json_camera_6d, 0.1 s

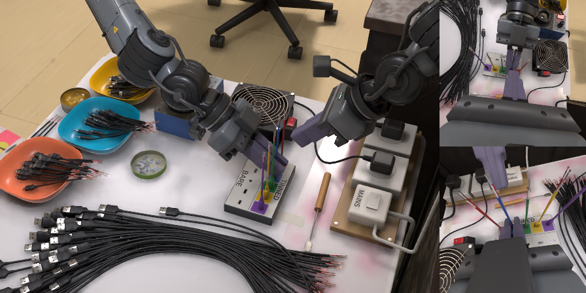R 98 32 1008, 74 64 21, -38 65 -66, 8. L 133 -17 943, -58 38 72, 38 -65 66, 0. Base. Camera 780, -2 -71 -70
{"right": {"position": [0.098, 0.032, 1.008], "rotation": [0.554, -0.407, -0.726, -0.381, 0.652, -0.656], "gripper": 0.008}, "left": {"position": [0.133, -0.017, 0.943], "rotation": [-0.717, -0.657, -0.232, 0.384, -0.650, 0.655], "gripper": 0.000}, "base": [0.000, 0.000, 0.000]}

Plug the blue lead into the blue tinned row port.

{"right": {"position": [0.098, 0.037, 1.014], "rotation": [0.558, -0.403, -0.725, -0.381, 0.652, -0.656], "gripper": 0.000}, "left": {"position": [0.134, -0.017, 0.943], "rotation": [-0.718, -0.657, -0.232, 0.384, -0.651, 0.655], "gripper": 0.000}, "base": [0.000, 0.000, 0.000]}
